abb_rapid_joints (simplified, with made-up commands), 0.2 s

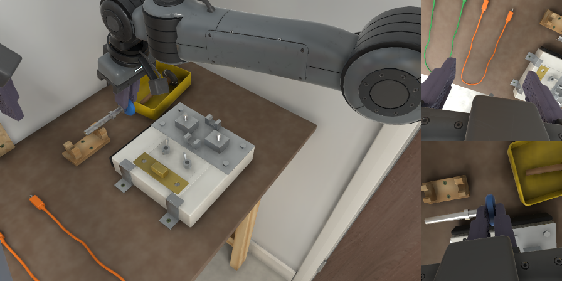R joints 25 -3 -9 63 6 -71 4, 626 -174 956, 29 0 -96, 0 -100 0, 12. L joints 25 -5 -20 90 4 -111 28, 548 89 1122, 10 2 -99, 21 -98 0, 94. Torso joints 651. Camera 188 128 1412, 39 -53 -75, -79 -62 2
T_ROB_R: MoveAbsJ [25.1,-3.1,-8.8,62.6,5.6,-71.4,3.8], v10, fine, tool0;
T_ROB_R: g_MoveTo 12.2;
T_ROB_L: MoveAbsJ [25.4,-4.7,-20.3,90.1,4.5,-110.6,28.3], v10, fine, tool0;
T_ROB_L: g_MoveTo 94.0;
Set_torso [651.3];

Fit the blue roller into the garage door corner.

T_ROB_R: MoveAbsJ [19.3,-1.2,-5.2,73.4,3.8,-80.6,1.6], v300, fine, tool0;
T_ROB_R: g_MoveTo 0.2;
T_ROB_L: MoveAbsJ [25.4,-4.7,-20.4,90.1,4.5,-110.6,28.3], v10, fine, tool0;
